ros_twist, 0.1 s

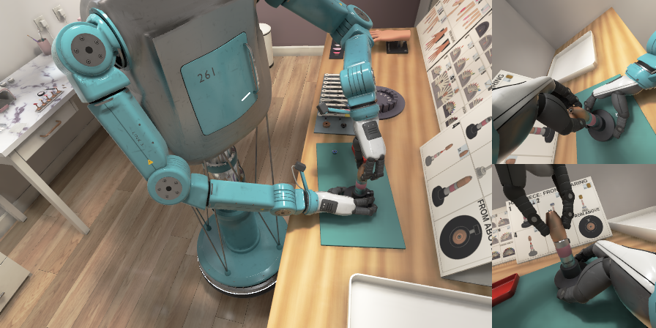R 438 127 21, 1 86 -51, 99 4 10, 68, tips 16 13 125, 22 91 127, 5 100 125. L 449 130 126, 0 0 -100, -87 50 0, 18, tips 14 -27 124, 24 -61 126, 6 -60 126. Base. Camera 663 -383 719, -56 42 -71, 70 70 -14

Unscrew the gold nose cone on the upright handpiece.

right_twist: {linear: {x: 0.000, y: 0.000, z: 0.000}, angular: {x: 0.00, y: 0.00, z: 0.00}}
right_gripper: {position: 0.052}
right_thumb: {thumb_x: 0.000, thumb_y: 0.000, thumb_z: 0.000}
right_index: {index_x: 0.000, index_y: 0.000, index_z: 0.000}
right_middle: {middle_x: 0.000, middle_y: 0.000, middle_z: 0.000}
left_twist: {linear: {x: 0.003, y: 0.005, z: -0.001}, angular: {x: -0.02, y: -0.05, z: 2.06}}
left_gripper: {position: 0.004}
left_thumb: {thumb_x: 0.000, thumb_y: 0.000, thumb_z: 0.000}
left_index: {index_x: 0.000, index_y: 0.000, index_z: 0.000}
left_middle: {middle_x: 0.000, middle_y: 0.000, middle_z: 0.000}
cmd_vel: {linear: {x: 0.000, y: 0.000}, angular: {z: 0.00}}
